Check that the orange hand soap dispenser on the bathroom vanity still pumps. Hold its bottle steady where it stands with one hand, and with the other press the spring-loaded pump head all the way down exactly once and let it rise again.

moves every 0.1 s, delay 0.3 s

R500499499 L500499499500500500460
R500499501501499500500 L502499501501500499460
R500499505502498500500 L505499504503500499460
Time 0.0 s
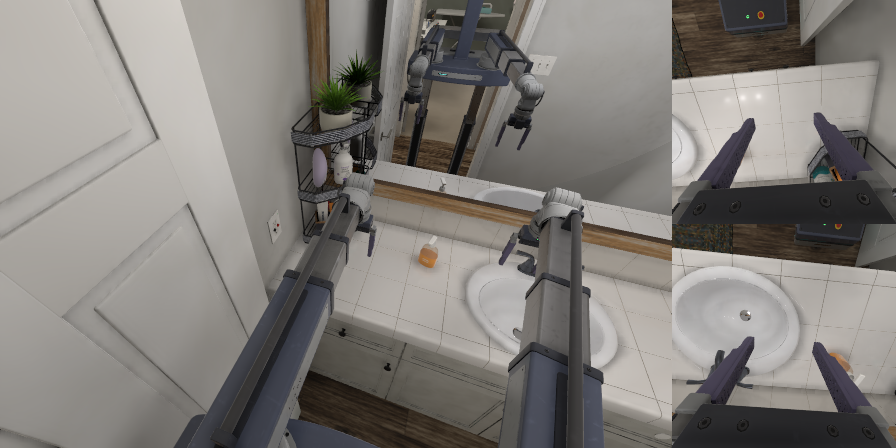C544 R635677390500600500406500533080e622614368 L516677405500600500406500533080e508614381

R499499511504494501500 L512498509506501497500
R499498517506491502500 L520497515510502495460
R499498522508488503500 L527495520513502493460
R498497527509486503500 L532493524515503492460
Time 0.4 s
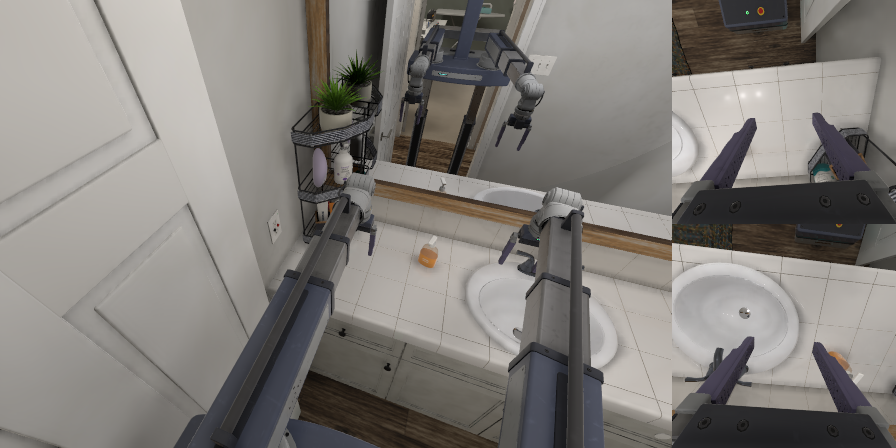C544 R635677391500600502405499531080e622614368 L517677406501600503406500533072e508614381

R497496529510484503500 L534490525517503491460
R496495529511484503500 L535487525518503491460
R495494527511484503500 L534484524518502491500
R494493525511484503500 L535481523517503491500
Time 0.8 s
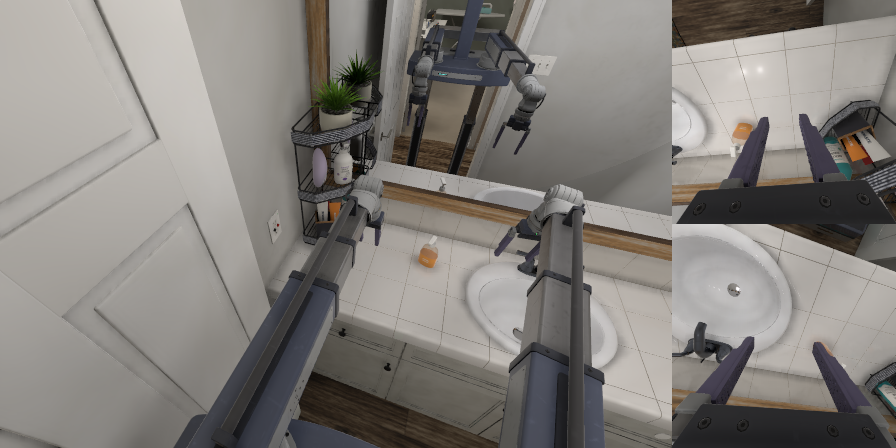C544 R634676402494599514401492510080e625614372 L530675416513596524407503538032e513614378

R493492525511484503500 L534478521517503490500
R492491523511485504500 L533476519517503491500
R491490522510485504500 L533474517517503491500
R490490521510485503500 L533471516517503491500
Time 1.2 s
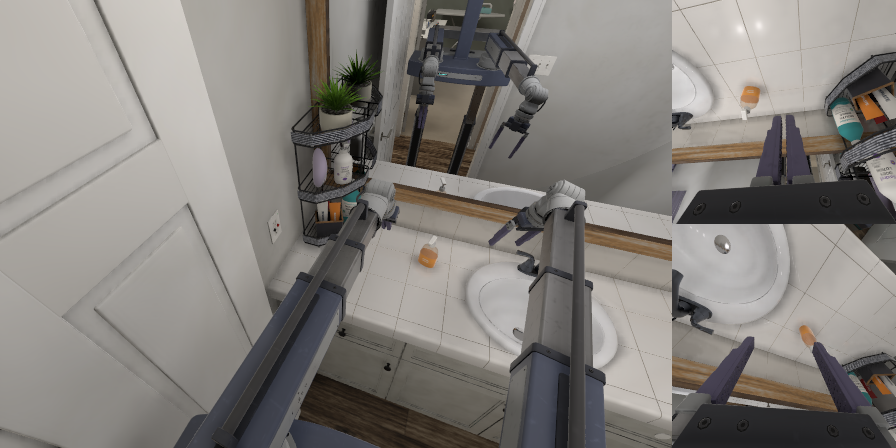C544 R632674412486596525401488489080e628614375 L543669425524587543409504542000e517614375

R489489521511484503500 L532469515518503491500
R488488519511484503500 L531467513517503491500
R489488517511484503500 L530465510517503491500
R488487515510484504500 L530463508517503491500
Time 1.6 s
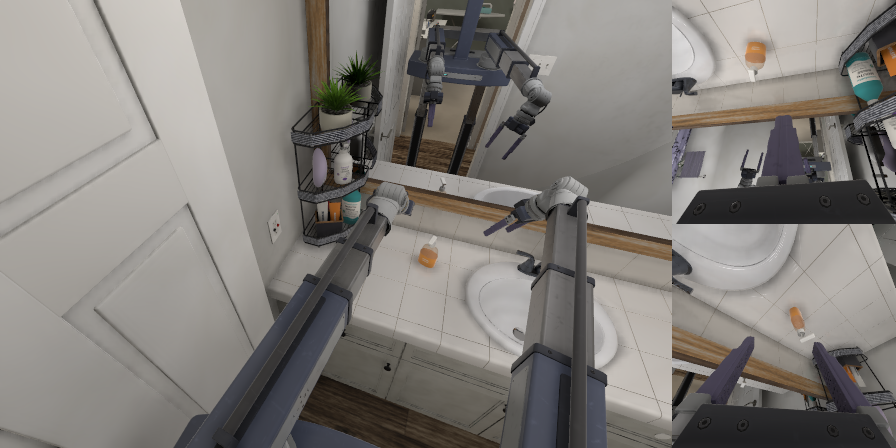C544 R628671423473590535408487462080e631614379 L559657433537568563412505547000e524614371

R488487514510485504500 L528462506517503491500
R488486513511485503500 L528460504517503491500
R488486511511484503500 L527459501517503491500
R488485509510484504500 L526458499517503491500
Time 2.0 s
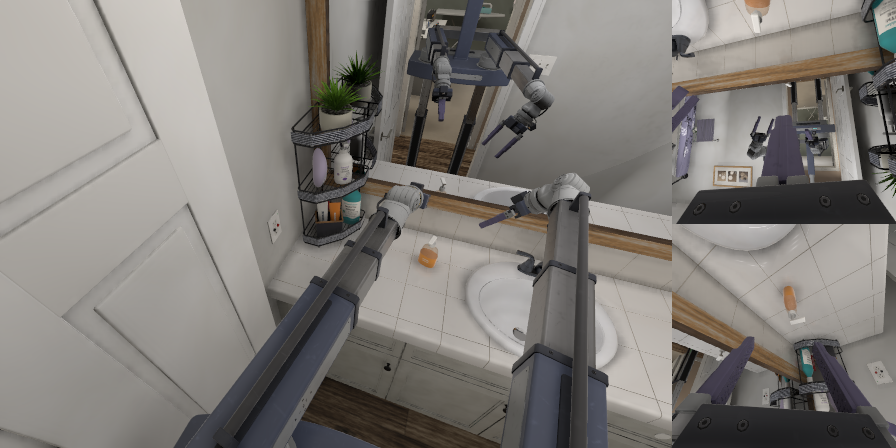C544 R623666430460582540420490441080e635614383 L571644437547546575414504552000e529614369

R489487507509486503500 L522462497516502492500
R491489505508489502500 L517468496513502493500
R493491503506492502500 L512475496510502494500
R495493501504494502500 L507483497506501496500
